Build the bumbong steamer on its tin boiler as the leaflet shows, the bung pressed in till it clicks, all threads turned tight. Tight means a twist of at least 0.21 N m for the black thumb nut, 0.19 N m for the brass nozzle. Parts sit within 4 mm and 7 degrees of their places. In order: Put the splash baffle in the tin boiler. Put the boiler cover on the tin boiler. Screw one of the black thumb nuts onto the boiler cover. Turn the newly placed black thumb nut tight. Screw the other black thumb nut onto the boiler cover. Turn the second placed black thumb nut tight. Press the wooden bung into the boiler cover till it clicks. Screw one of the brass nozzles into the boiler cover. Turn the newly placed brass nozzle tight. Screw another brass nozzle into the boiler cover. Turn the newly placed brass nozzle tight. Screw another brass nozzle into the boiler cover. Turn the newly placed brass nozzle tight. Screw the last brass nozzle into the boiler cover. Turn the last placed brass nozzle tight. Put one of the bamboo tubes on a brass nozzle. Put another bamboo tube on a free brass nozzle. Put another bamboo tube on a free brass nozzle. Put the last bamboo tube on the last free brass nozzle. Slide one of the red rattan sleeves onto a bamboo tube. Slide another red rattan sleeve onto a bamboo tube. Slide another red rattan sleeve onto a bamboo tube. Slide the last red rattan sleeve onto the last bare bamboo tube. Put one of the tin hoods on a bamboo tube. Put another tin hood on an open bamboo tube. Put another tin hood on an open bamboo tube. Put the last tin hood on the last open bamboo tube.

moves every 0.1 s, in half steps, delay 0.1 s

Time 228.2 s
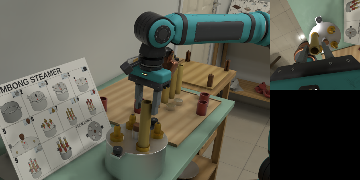C522 R518612493500600500421500561046

R503440510
R507440523
R513456555
R521474590
R528496626
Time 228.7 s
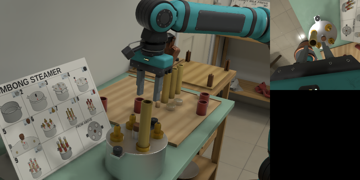C522 R519601498500600500420500561046

R532508645
R533518655
R534520657
R534522657
R534520657
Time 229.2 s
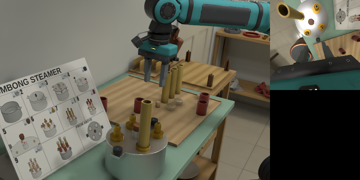C522 R525604530500600500420500561046

R534522659
R532522659
R532522659
R532520659
R534522659
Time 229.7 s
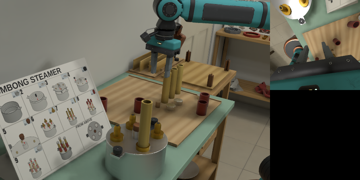C522 R532610565500600499420501561046

R534522659
R534522659
R532522659
R532520657
R532522655
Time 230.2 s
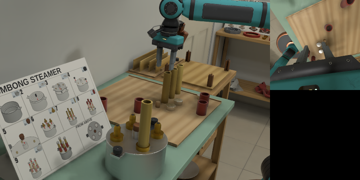C522 R539615600500600499420501561046

R530524643
R526530628
R520538598
R515546571
R509548539
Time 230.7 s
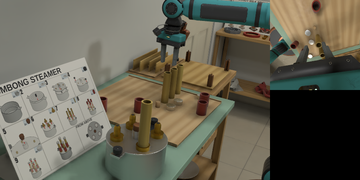C522 R545622628500600499420500561046

R504540518
R502524504
hold
hold
hold
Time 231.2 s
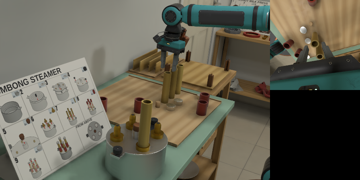C522 R546629631500600500420500561046

hold
hold
hold
R500500498
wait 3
R502514500
R502532498
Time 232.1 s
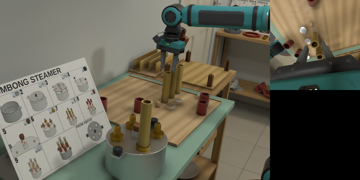C522 R546629631500600500421500561046

R502546498
R502546498
R502534500
R502522500
R502510500
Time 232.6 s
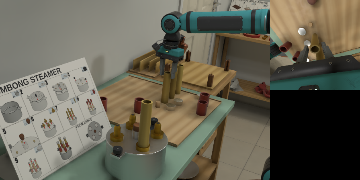C522 R546638631500600500420500561046

R502504500500500502460
R502500500500500502460
R502498500500500500469
hold
R502494498
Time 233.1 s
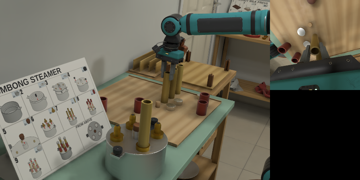C522 R546639631500600500420500561030

R502476498
R502452498
R499434492
R496428480
R484428450
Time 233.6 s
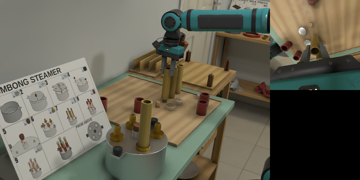C522 R545631630500600500421500561030

R472430419
R460434388498498500500
R454442371
R450446361
R450448359498498500500
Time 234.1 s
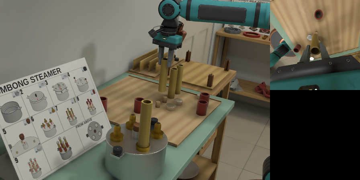C522 R538617610500600501420500560030

R450448359
R450448359498496500500
R450448359
R450448359498496500500
R450450357
